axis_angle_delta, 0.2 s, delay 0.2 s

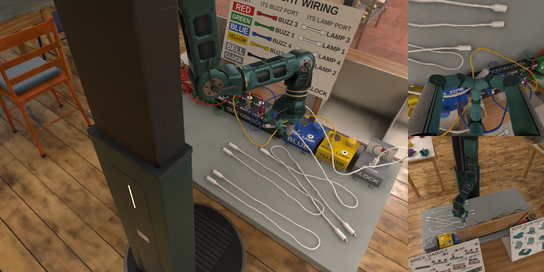R 319 -159 101, 14 32 -94, 57 75 34, 1, tips 0 -10 137, 5 3 135, -9 5 137. Base. Camera -417 -411 781, 57 43 -70, 60 -80 1

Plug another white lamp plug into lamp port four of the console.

position: 3.5 0.8 3.5; rotation: -0.48 -0.44 0.75 17.7; gripper: 0.2; thumb: 0.0 1.5 -1.2; index: -1.5 -0.9 -1.4; middle: 1.8 -1.0 -1.7
base: 0.0 0.0 0.0
